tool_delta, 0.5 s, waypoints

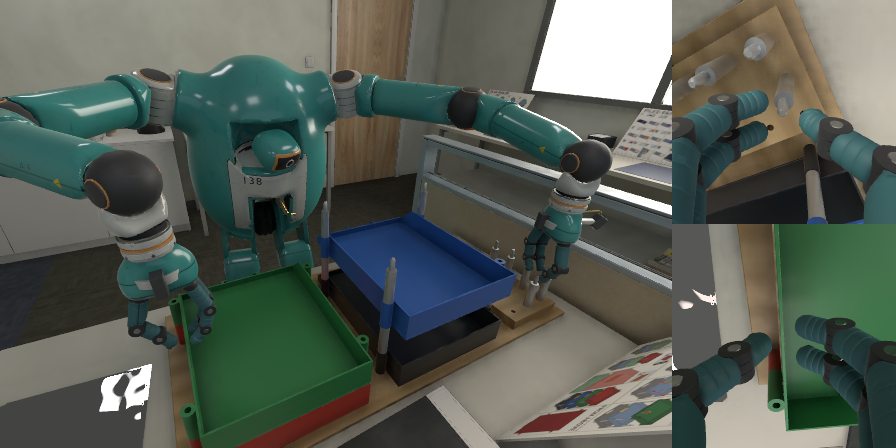R -215 365 348, 6 100 3, 88 -7 47, 15, tips 0 -17 145, 12 15 146, -12 16 147. L 430 387 557, 2 100 6, -4 6 -100, 20, tips 0 19 145, 12 -18 147, -12 -18 147. Base. Camera 516, 1 46 89, 100 -2 0

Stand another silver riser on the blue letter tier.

R500500500500500500501t500500500i500500500m500500500 L499502536499499501491t500497500i500504500m500505500 B500500500
